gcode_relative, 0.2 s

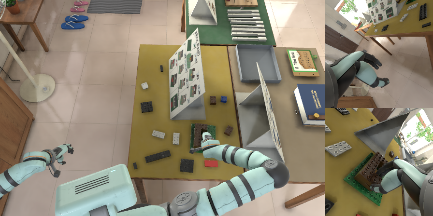R 411 -431 828, 2 1 -100, 93 -36 1, 26, tips 12 20 104, 18 58 105, 3 59 105. L 447 201 917, 0 0 -100, -82 57 0, 39, tips 12 -13 104, 18 -65 105, 3 -65 105. Base. Camera -40 -119 2014, 50 -11 -86, -22 -98 0

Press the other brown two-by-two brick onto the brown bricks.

T1 G91 G1 X-0.2 Y-0.5 Z-3.0 A0.0 B0.0 C0.0 S10.7
T1 M100 (thumb) 1.0 9.7 -6.1
T1 M100 (index) -0.9 -6.7 -3.6
T1 M100 (middle) 0.0 -4.1 -1.5
T2 G91 G1 X0.0 Y0.0 Z0.0 A0.0 B0.0 C0.0 S39.2
